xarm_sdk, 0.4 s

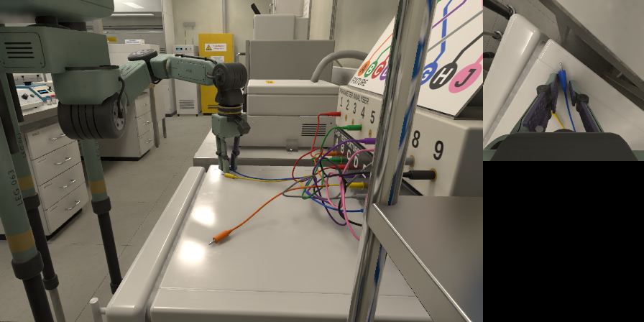R 504 169 19, -3 4 -100, 76 65 0, 20. Base. Camera 638 -609 309, -12 94 -33, 99 13 0
arm.set_servo_cartesian([503.6, 169.0, 19.1, 179.8, -2.8, 130.5])
arm.set_gripper_position(145)
base.move(0.0, 0.0, 0.0)

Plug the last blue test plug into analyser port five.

arm.set_servo_cartesian([503.7, 169.0, 18.1, 179.8, -2.9, 130.6])
arm.set_gripper_position(0)
base.move(0.0, -0.1, 0.0)
